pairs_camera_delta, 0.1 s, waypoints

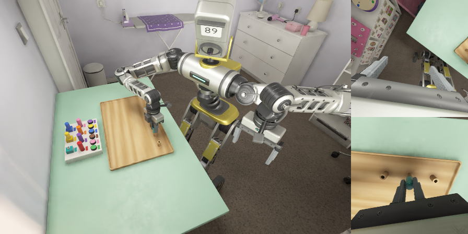R -112 62 1006, -3 74 67, 64 53 -56, 19. L 250 105 617, -3 74 67, -70 -49 52, 110. Base. Camera 781, 3 -74 -67

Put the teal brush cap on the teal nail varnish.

R: position x=+1 y=-15 z=-13 rotation rx=+0.1 ry=-0.7 rz=-0.5 grip=-18 | L: position x=+0 y=+0 z=+0 | base forward=+0 left=+0 turn_left=+0.0
